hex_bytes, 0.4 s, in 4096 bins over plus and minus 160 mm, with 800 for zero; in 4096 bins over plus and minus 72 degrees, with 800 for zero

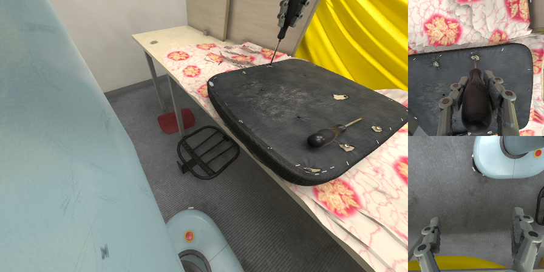R 252 360 -198, 0 100 0, -55 0 83, 104. L 279 123 588, 3 100 2, 97 -3 23, 25. Camera 1078, 0 78 62, 100 0 0

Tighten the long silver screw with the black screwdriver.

8008008008008008000008037F680D8008008E0D95
